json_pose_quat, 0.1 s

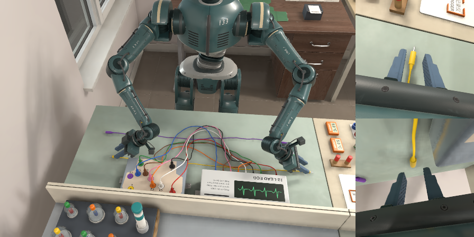R 536 -365 39, 12 -76 -64, 99 17 -1, 31. L 532 436 42, -2 77 -64, 100 2 0, 31. Base. Camera 1301 48 1145, -66 -12 -74, -13 99 -4
{"right": {"position": [0.536, -0.365, 0.039], "rotation": [0.323, 0.582, 0.693, -0.278], "gripper": 0.031}, "left": {"position": [0.532, 0.436, 0.042], "rotation": [0.303, -0.636, -0.645, -0.295], "gripper": 0.031}, "base": [0.000, 0.000, 0.000]}

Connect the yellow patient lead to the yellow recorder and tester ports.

{"right": {"position": [0.536, -0.366, 0.037], "rotation": [0.321, 0.588, 0.689, -0.278]}, "left": {"position": [0.532, 0.438, 0.039], "rotation": [0.303, -0.637, -0.644, -0.296]}}
